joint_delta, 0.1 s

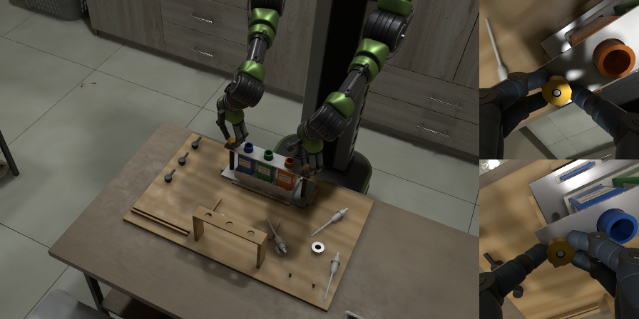R joints -15 31 51 -31 -102 -57, 602 -129 158, 2 5 -100, 31 95 6, 18, tips 0 -19 144, 12 16 146, -12 18 146. L joints -6 31 50 31 -101 58, 602 121 156, 4 4 -100, -62 -78 -6, 18, tips 0 18 144, 12 -18 147, -12 -17 146. Torso joints 835. Base. Camera 1626 398 1298, -61 -30 -73, -45 89 1

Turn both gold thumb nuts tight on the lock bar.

R525557400644416803485t500508498i500496498m500492498 L475568381353415195485t500490496i500511497m500507498 B500500500
